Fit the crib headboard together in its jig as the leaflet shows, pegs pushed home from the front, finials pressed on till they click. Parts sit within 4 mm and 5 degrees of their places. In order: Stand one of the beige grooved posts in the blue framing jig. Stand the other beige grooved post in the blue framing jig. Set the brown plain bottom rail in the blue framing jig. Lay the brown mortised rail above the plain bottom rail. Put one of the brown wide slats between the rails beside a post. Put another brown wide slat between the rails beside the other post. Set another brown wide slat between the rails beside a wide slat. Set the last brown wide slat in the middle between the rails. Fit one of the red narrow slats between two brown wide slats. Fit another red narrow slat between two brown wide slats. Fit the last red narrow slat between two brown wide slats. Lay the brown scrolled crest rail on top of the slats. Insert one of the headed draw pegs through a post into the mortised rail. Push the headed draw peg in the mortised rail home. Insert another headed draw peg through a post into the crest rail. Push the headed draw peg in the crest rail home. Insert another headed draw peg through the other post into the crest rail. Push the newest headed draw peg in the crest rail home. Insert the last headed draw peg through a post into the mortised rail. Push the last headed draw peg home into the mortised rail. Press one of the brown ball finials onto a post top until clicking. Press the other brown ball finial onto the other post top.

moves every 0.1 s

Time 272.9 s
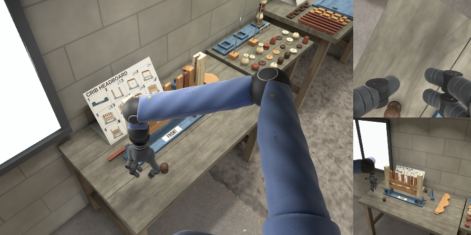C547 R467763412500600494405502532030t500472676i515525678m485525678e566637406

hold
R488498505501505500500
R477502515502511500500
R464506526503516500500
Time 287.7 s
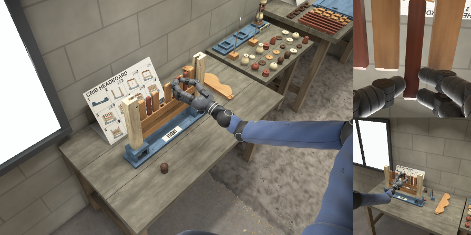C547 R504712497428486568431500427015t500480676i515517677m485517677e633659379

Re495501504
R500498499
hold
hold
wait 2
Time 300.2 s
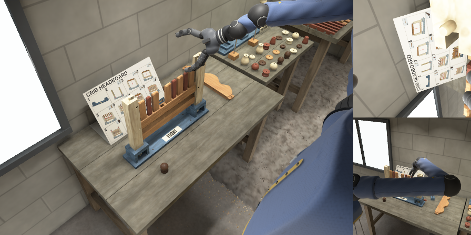C547 R510691527421557523530567432142t500417676i515581678m485581678e686626513

B502489505
B502489505
B502489505
B502490505
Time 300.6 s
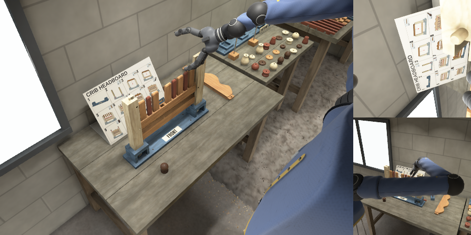C547 R509691529421557521531567433142t500417676i515581678m485581678e685626518

B502490505
B502491505
B502491504
B502492504
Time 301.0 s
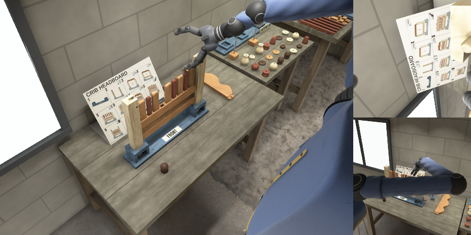C547 R508691532421557520532567433142t500417676i515581678m485581678e685626522

B502493504
B501494503
B501494502
B501495502
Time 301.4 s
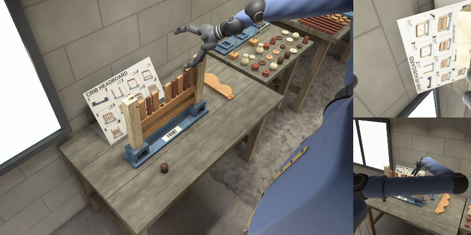C547 R508691533420557520532567434142t500417676i515581678m485581678e684626525

B501497502
B500498501
hold
hold
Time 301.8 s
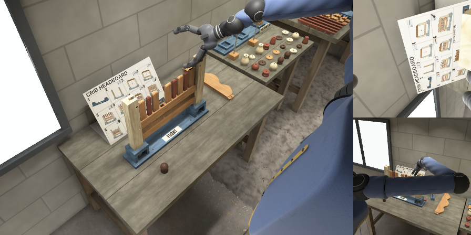C547 R508691534420557519533567434142t500417676i515581678m485581678e684626527

hold
B501499501
hold
B500498501
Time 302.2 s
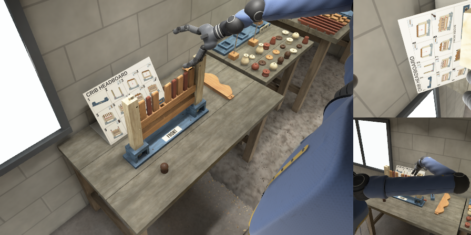C547 R507691534420557519533567434142t500417676i515581678m485581678e684626527

hold
B500498501
B501498501
B501497502
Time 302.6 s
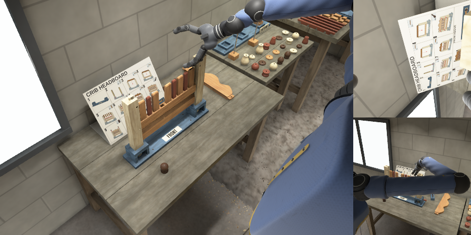C547 R508691534420557519533568434142t500417676i515581678m485581678e684626528

B501496502
B501496502
B501496501
B501496502
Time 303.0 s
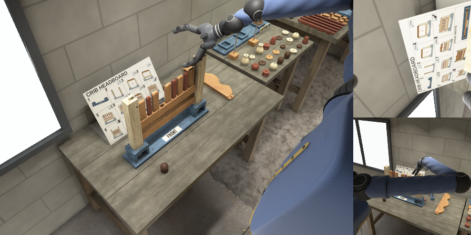C547 R507691535420557519533567434142t500417676i515581678m485581678e684626530

B501496502
B501496502
B501495502
B501495503
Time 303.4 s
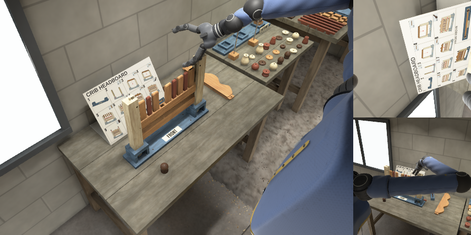C547 R507691536420557518534567434142t500417676i515581678m485581678e683626532

B501495503
B501495502
B501494502
B501494503
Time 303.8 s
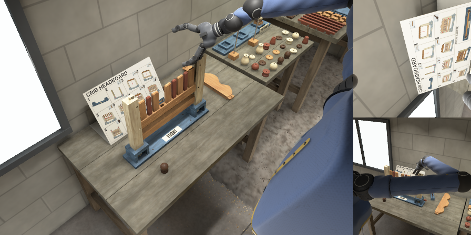C547 R506691537420557518534567434142t500417676i515581678m485581678e683626534

B501495503
B501495503
B501494502
B501494503
